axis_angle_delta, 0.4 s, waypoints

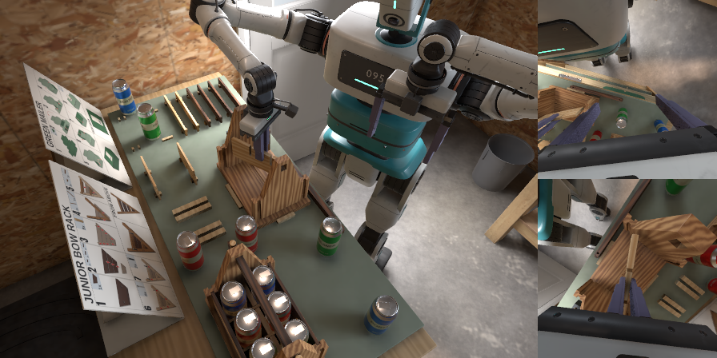R 362 -199 156, 0 0 -100, 100 8 0, 11. L 273 136 334, 0 0 -100, 0 100 0, 128. Base. Camera 945 258 967, -50 -37 -78, -60 80 0

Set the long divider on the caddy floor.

right position: 0.0 0.0 -2.2; rotation: 0.00 0.00 -1.00 16.6; gripper: 0.0
left position: 0.0 0.0 0.0
base: 0.0 0.0 0.0
